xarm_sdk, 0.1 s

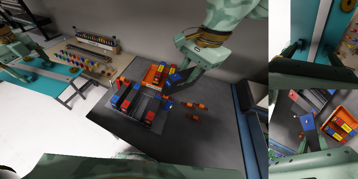R 421 -170 218, 0 1 -100, 89 46 0, 34. L 422 419 208, 0 0 -100, 97 -24 0, 99. Base. Head 4 53. Camera 167 5 453, 60 4 -80, 7 -100 0
right.set_servo_cartesian([420.8, -169.5, 218.0, 179.9, -0.3, 117.1])
right.set_gripper_position(262)
left.set_servo_cartesian([422.1, 418.9, 207.8, 179.9, -0.2, 75.9])
left.set_gripper_position(768)
base.move(0.0, 0.0, 0.0)
head.move(3.9, 53.0)

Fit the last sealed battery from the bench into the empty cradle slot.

right.set_servo_cartesian([404.8, -116.4, 226.5, 180.0, -0.3, 131.1])
right.set_gripper_position(11)
left.set_servo_cartesian([421.1, 419.0, 209.4, 179.7, -0.2, 75.9])
left.set_gripper_position(691)
base.move(0.0, -0.2, 0.0)
